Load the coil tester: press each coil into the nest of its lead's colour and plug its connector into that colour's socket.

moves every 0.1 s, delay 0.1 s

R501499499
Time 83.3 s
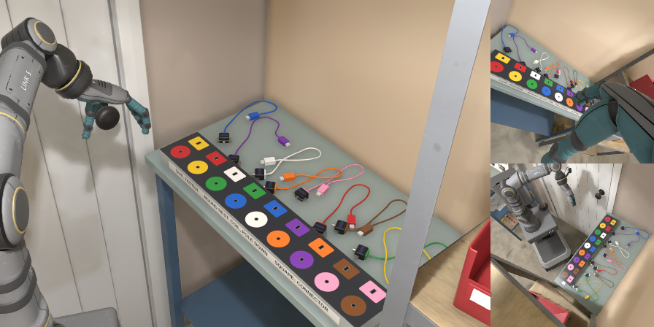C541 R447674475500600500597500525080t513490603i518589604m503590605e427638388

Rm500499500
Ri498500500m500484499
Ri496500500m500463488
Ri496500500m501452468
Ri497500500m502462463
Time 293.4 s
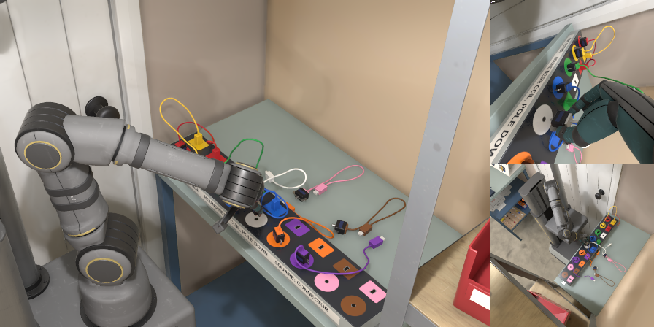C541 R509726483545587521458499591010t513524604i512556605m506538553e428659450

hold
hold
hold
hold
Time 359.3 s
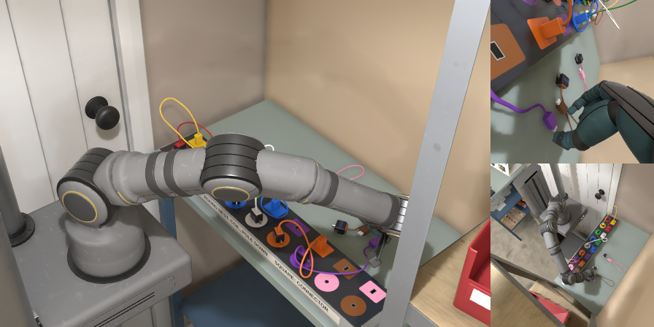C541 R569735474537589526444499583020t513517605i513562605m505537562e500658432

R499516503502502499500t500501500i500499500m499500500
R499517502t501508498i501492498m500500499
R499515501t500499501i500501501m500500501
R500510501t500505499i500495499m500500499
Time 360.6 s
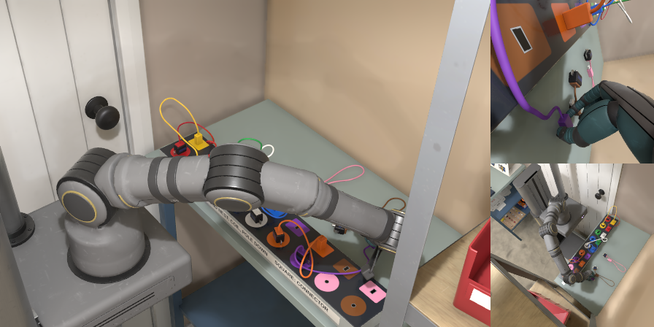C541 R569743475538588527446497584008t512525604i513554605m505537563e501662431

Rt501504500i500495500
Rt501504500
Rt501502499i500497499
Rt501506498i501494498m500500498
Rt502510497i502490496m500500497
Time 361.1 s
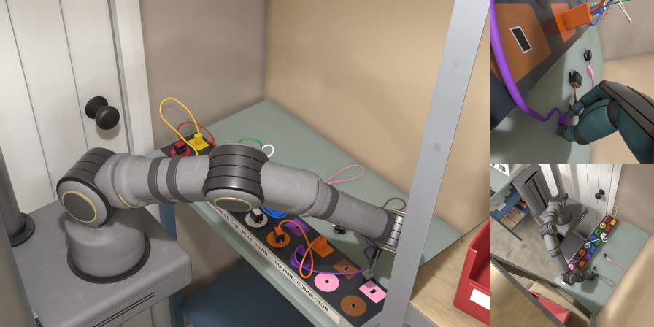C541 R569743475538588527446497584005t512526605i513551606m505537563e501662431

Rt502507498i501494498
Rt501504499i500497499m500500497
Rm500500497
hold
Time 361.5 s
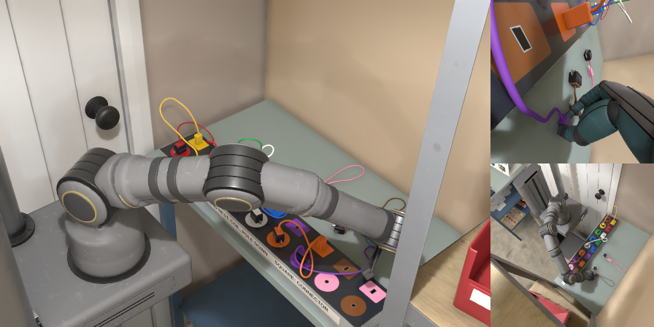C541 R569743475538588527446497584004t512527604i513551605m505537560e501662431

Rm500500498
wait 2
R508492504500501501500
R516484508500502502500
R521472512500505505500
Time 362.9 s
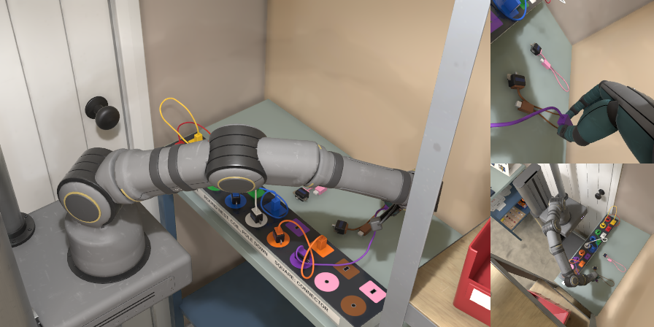C541 R574722481520595522474484595005t512527604i513551605m505537557e500657437

R481476500503518516500t501505499i501495499m500500499
R478479500502517516500t500506498i501493498m500500498
R476482500502517516500t501508498
R475486500502517516500i501492497m500500498
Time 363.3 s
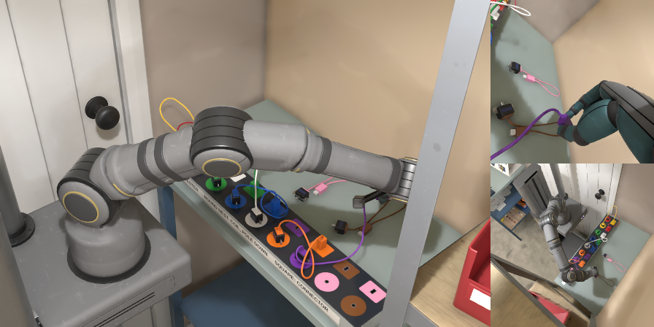C541 R568714480507597522498478598004t512527604i513551605m505537556e495648436

R473488499503517516500t501509498i501491497m500501498
R472491499503517516500t501509497
R471493499502517516500t501510497
R471496500502517516500m500500499
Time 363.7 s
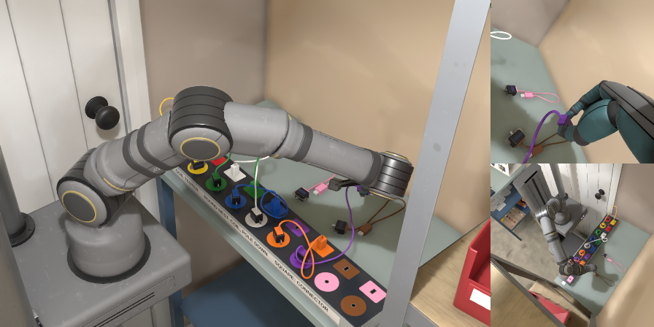C541 R558710480494597525521477595004t512527604i513550605m506538554e487640435

R471498500502517516500
R471501499502517516500
R471503499502517516500t501508498i501493498
R471505499502517516500t501506498i501494498
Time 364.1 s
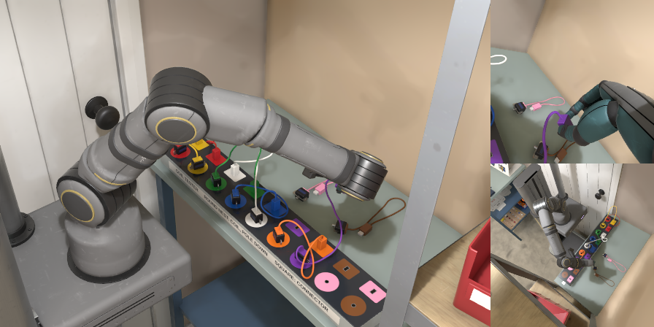C541 R548709480482594529543481588004t512527604i513550605m506538553e480633436

R471507499503517516500t501503499i501497499m500500501
R472511499503517516500m500500502
R473515499502517516500
R476525499502516516500m500499502
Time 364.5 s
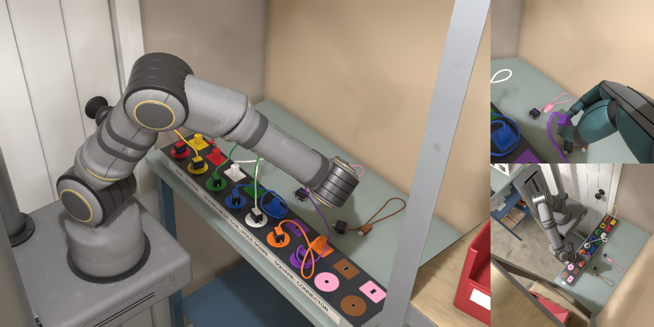C541 R538711480472589537563488577005t512526604i513551605m506538554e473629438

R479533499502515514500
R484538499501511511500
R490536500
R495525500500503503500
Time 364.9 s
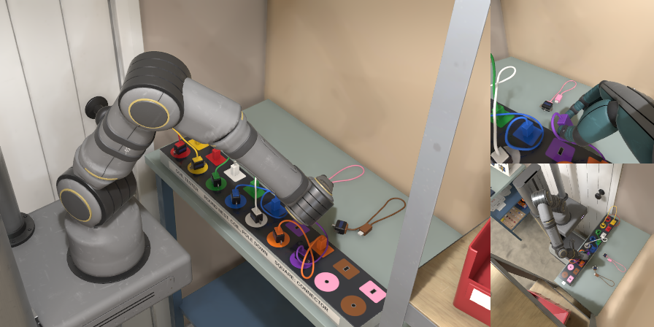C541 R531720480465582544576498565005t512526604i514551605m506537555e473629437

hold
hold
hold
hold
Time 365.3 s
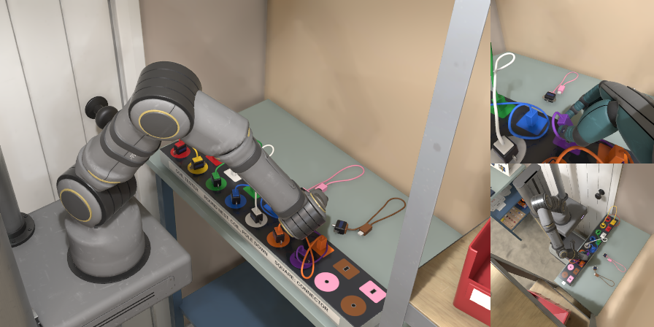C541 R529726480464581545578500563005t512526604i514551605m506537555e476631435

R501505500
R500509500499500500500
R500511501
R500510501
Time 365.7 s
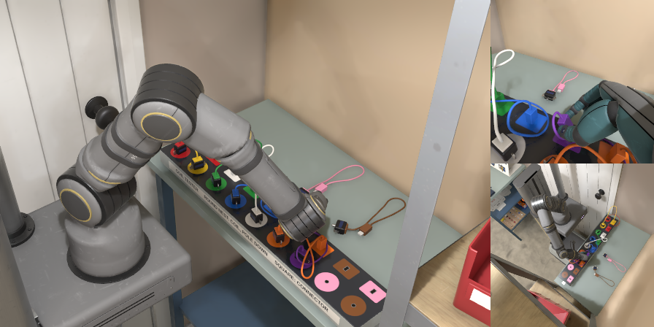C541 R529728480464582545578500563005t512526604i514551605m506537555e477631435

R501508501
R501506500
R502503501
R503502502
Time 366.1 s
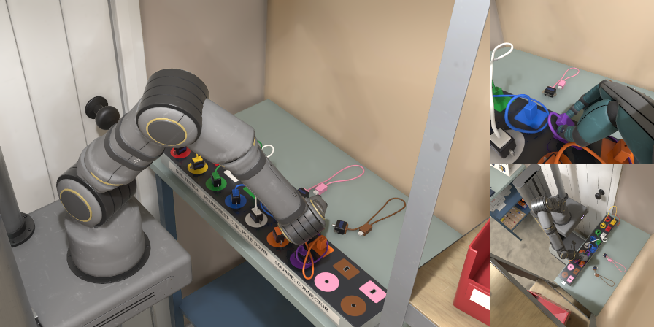C541 R529731480464582545578500563005t512526604i514551605m506537555e479633434

R504501503
hold
R501500501
R499500499
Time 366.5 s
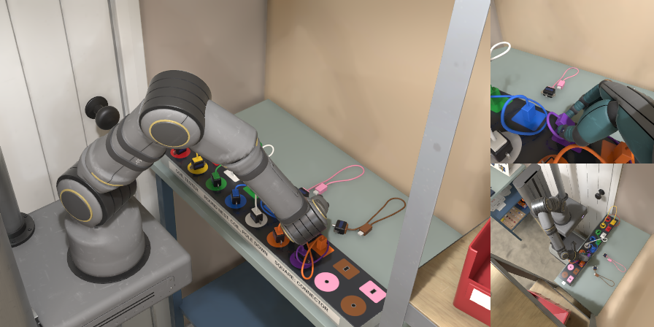C541 R530731481464582545578500563005t513526604i514551605m506537555e480634434

R498499497498500498500
R499499497496499497500
R501499497495498496500
R502499497494498495500
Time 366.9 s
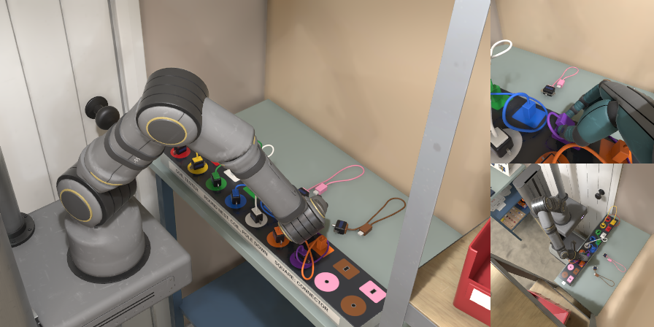C541 R530731480465584542578500563005t512526604i514551605m506537555e479633434

R502499497494498495500
R502499498494498495500
R503499498494498495500
R503499498494498495500
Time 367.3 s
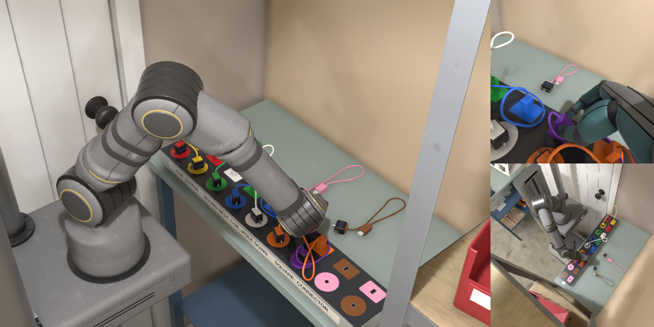C541 R530731479469588536576500565005t512526604i514551605m506537555e477631436

R503500498494498495500
R502500498494498495500
hold
hold
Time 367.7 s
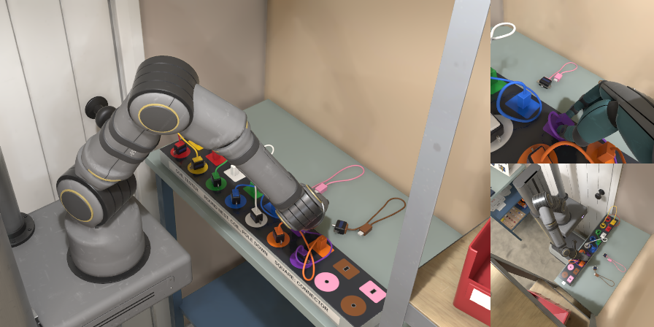C541 R531731478474592529575500566005t512526604i514551605m506537555e476630437

R501499500499500499500
hold
hold
hold
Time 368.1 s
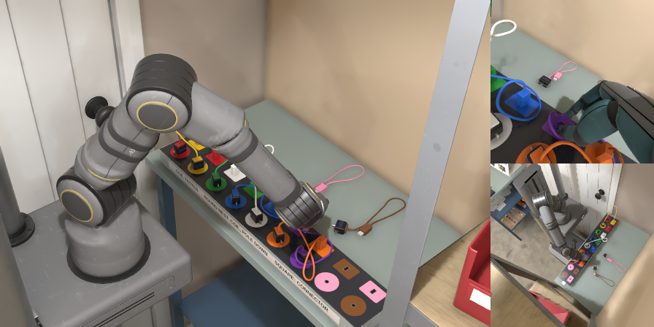C541 R532731478475593528575500567005t512526604i514551605m506537555e475629438

R499500501499502497500t501507499i501492498
R498500502496504492500t501509498i501491497m500501499
R497501502495505490500m500501498
R497503500t501510497i501491497
R498505499497502497500
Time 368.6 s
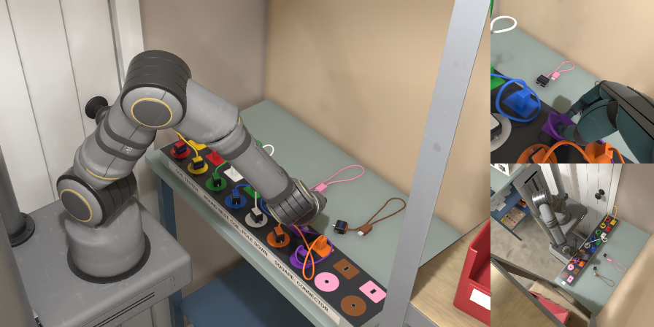C541 R531731478482595526577497564004t512527604i514550605m506537555e472628438

R499506499m500500499
R500507499
R500507499500500500500
R500506500
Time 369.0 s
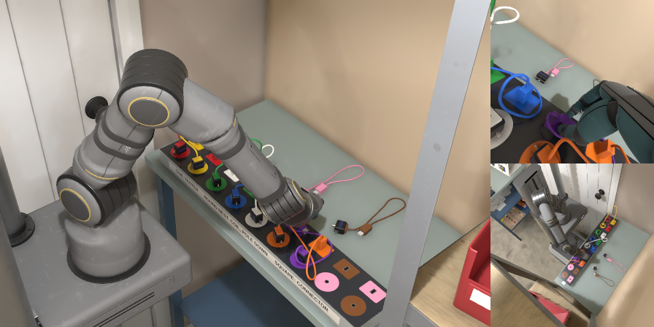C541 R531733478485596524578497563004t512527604i513550605m506538553e472628438

Rt501510497i501490497
Rt501512496i502487495
Rt501514496i502485495
Rt502516494i503483493
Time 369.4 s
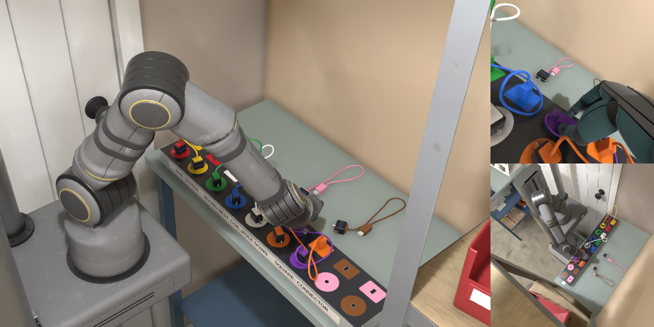C541 R531733477485596524578496563003t513528604i513551605m506538553e473628437

Rt502518493i504481492
Rt502520493i504479491
hold
hold
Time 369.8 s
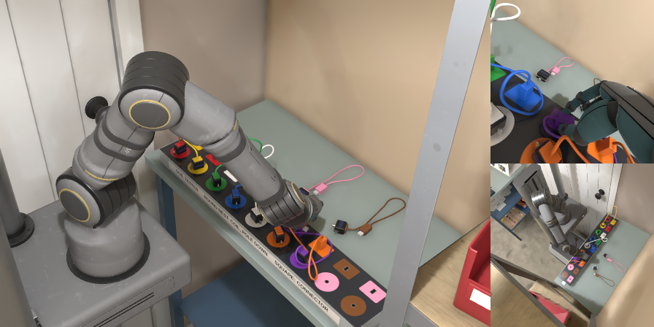C541 R530733477485596524578497563002t512529603i522549605m506538553e473628437

R502501500t503519493
R501498500t503518493i503481492
R501494500
R500489500t502517494i503482493
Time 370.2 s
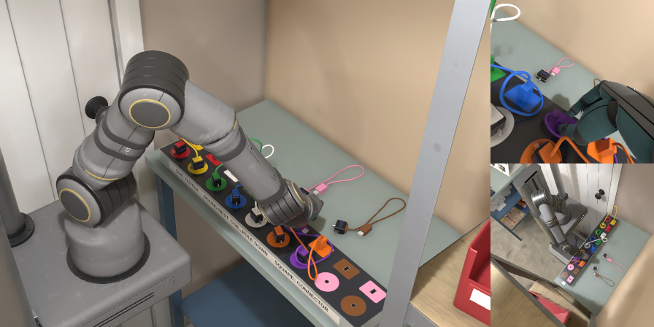C541 R531733478485596523578497563003t512528604i513550605m506538553e472628438

R500485500t502511497i502488496
R500484500t501507499i501492498
R501486500t501507498
R501489500
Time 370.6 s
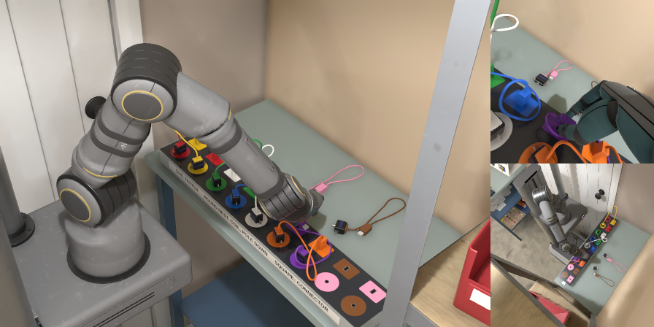C541 R531729478485596524578496563004t512527604i513551605m506538553e469626440

hold
hold
hold
hold
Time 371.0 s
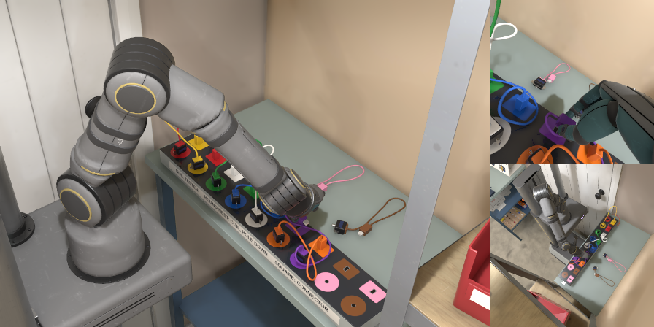C541 R531726477485596524578496563004t512527604i513551606m506538553e467625441

R502500501500496500500t501507499i501493498m500500501
R503500501499491499500t501506499
R504501502499485498500i501494498m500500502
R504501502499481497500t501506498
R503502502499478497500m500500502
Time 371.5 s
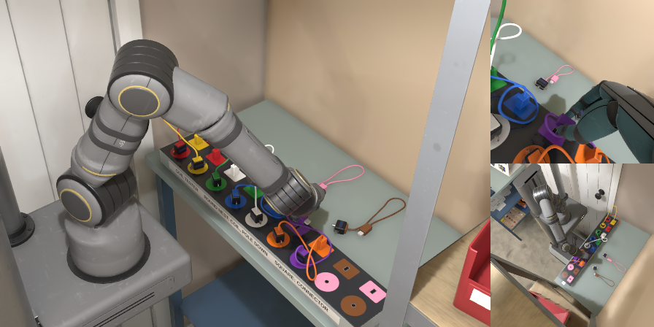C541 R531726478484596522572496569004t512527605i513551606m506537554e469626440

R503501502498476497500t501505498
R502502502498476497500i501495499
R502502502498476497500
R502502501499476497500
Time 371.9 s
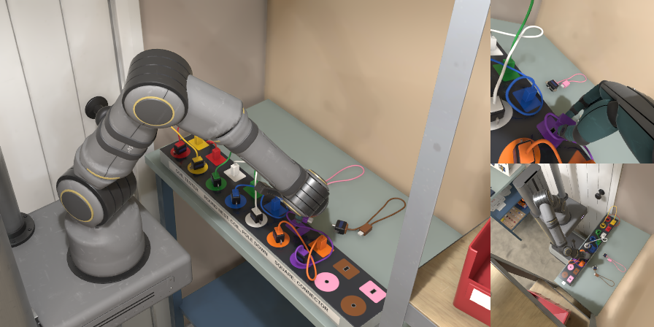C541 R532727478483597516551495586005t512527604i513551605m506537556e474629439

R502502502499475497500t501505499m500500501
R502503502499475497500
R502503502498476497500
R502503501498476496500
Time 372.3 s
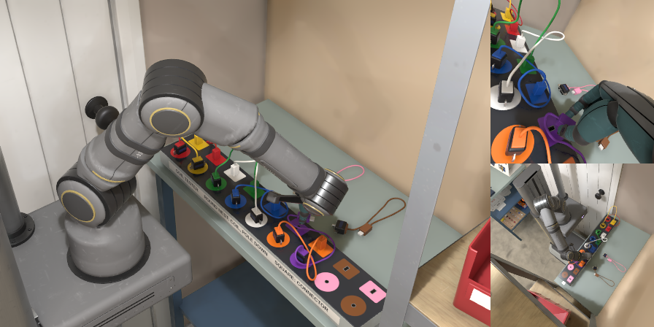C541 R533728479483598510525495597005t512527604i513551606m506537556e479632438

R501502501498476496500
R501503501499476497500
R501503502498476497500
R501503501498476497500
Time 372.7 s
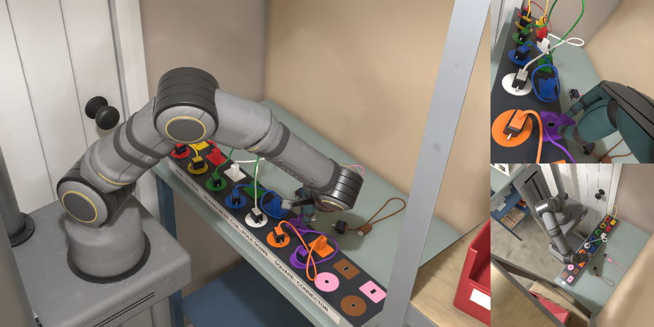C541 R533729479485599503497496600005t512527604i513551606m506537556e484635438

R500503502498476497500
R500503501499475497500
R500503501499476497500
R500505501499482498500
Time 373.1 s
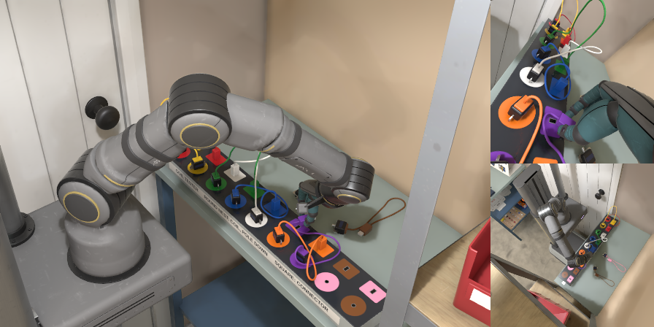C541 R533730479489599498470499595005t512527604i513551606m506537556e488639440

R500506501499488498500
R500505500
hold
hold
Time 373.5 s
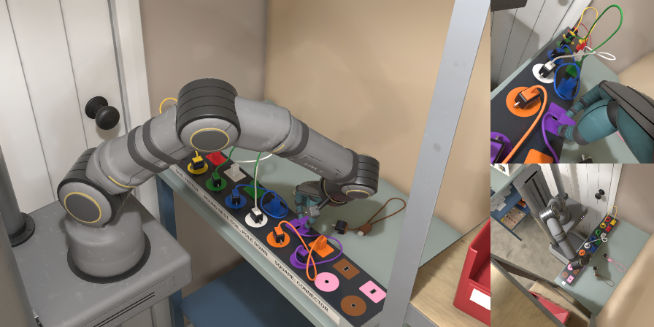C541 R533732479492600495454500589005t512527604i513551606m506537556e490641441

hold
R500502501501500500500
R500503501503500499500
R500504500505500496500
R499503499507500492500
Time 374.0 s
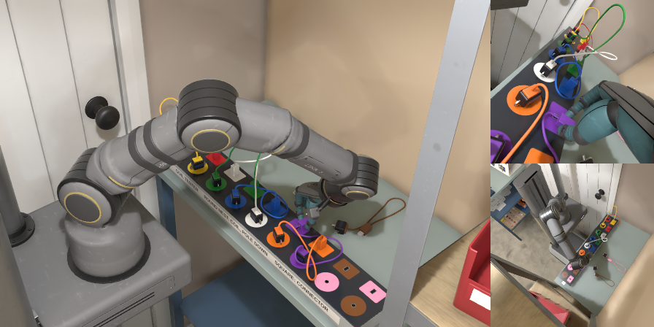C541 R533733479492600496453500588005t512527604i513551606m506537556e491642441

R498502499509500487500
R497501499511500483500
R497501498512500481500
R497501498513500480500
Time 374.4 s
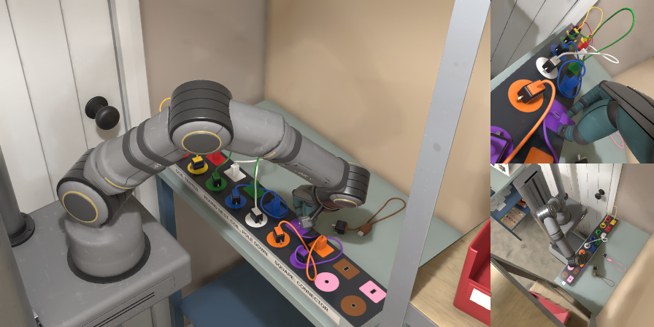C541 R533733479505600506453497588005t512527604i513551606m506537556e487639437

R497502498513500480500t501505499i500494498
R497502498513500480500t501506499
R498502498512500480500i501493498m500500499
R498503498512500481500t501508498i501492497
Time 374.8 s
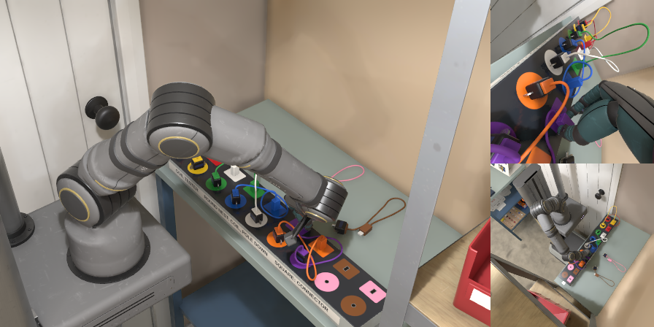C541 R533733479527594520452495588004t512527604i513551606m506537556e481636430

R498503499511500483500m500500498e488512463
R498503499511500484500t502508498m500500498e488521454
R499503499510500485500e487530447
R499503499509500486500
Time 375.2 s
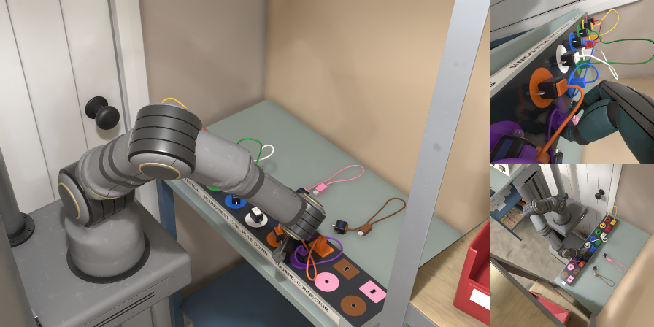C541 R532733479545583531451494587004t511527604i513550605m506537555e477639419

R500503500508500488500
R501502500508500489500
hold
R501500500503500496500
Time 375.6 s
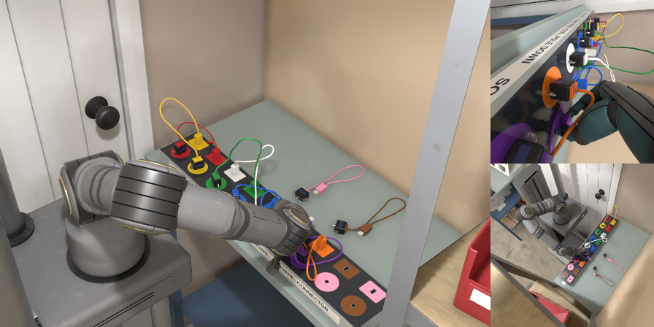C541 R532734479557572539450493586004t511527604i513551605m506537554e472649404

hold
R501500501
Rt501505499i501494499
Rt501504499i501495499m500500501
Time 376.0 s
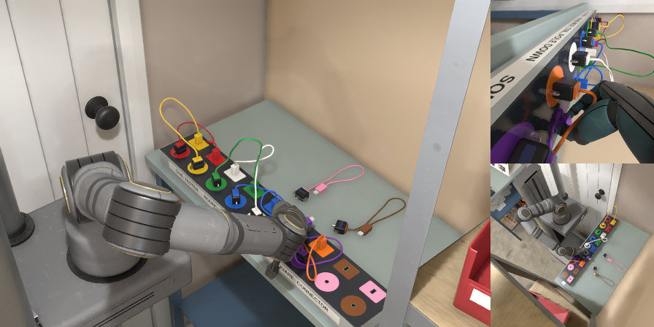C541 R532734479560569541450493586004t512527604i513551605m506537554e471653400

Rm500500502e499505497
R501501501t501505499
Rm500500502
R501502500e499507495
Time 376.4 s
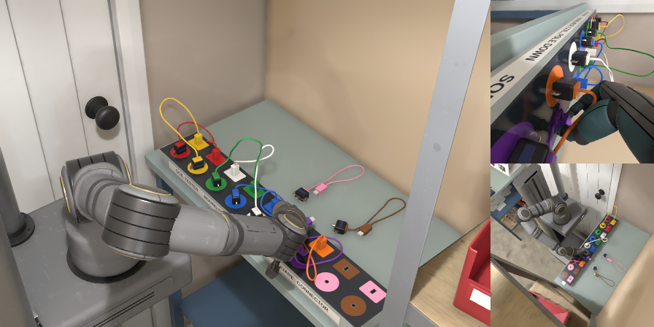C541 R532734479559569541450493586005t512527605i513551606m506537556e470654400

hold
Rt501504499i500495499m500499501
R501501501t502504499
hold
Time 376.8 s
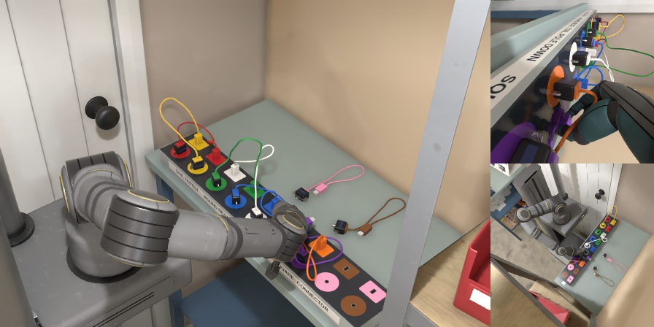C541 R532734478559569541450492586004t511527604i513551606m506537557e470655399

Rm499500501
hold
Rt502506499i501494498
Rt503511497i502488496
Rt503517494i503483493m500500498
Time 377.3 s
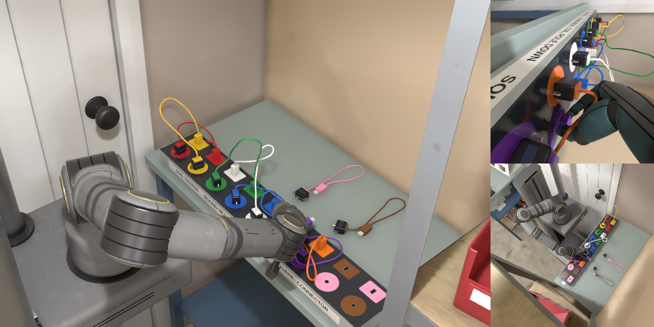C541 R532734478559569541450493586004t511527604i513551606m505537558e470655399

Rt503519493i503481492e499505497
Rm500500497
hold
Rt503516495i503484494m500500498
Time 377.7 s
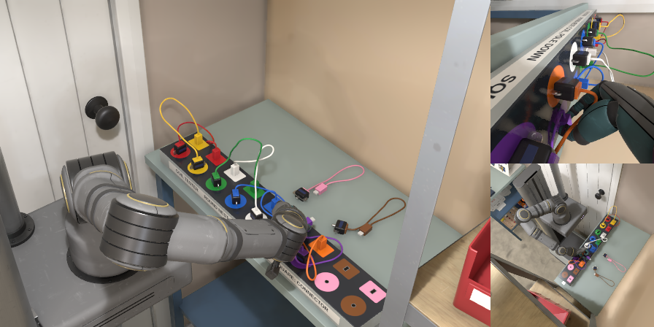C541 R532734479559569541450493586003t511528604i513550605m505537556e470656398

Rt503510497i502489496m500500498
Rt503508498i502491497m500501498
R501498500499499500500
R501495501498498500500t503511497i502489496
